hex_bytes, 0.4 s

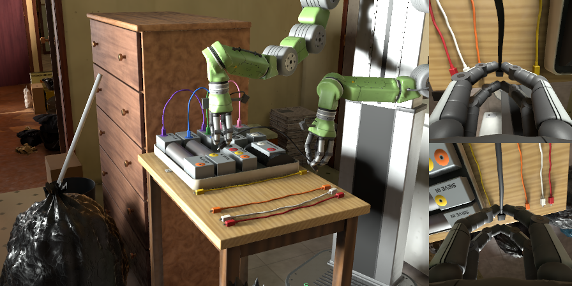R 23 445 1383, 6 100 1, 20 0 -98, 2, tips 19 -7 147, 18 11 146, -18 5 145, -18 -5 145. L 343 553 1486, -14 99 -5, -34 0 94, 2, tips 18 7 146, 18 -10 146, -18 -5 147, -18 5 147. Base. Camera 636, 0 31 95, 100 0 0

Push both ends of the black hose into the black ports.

6FF56F7B37569B6CBFFFF8008008008008008008008008008008008009D59A966D7729F49FEFFF800800800800800800800800800800800800800800800
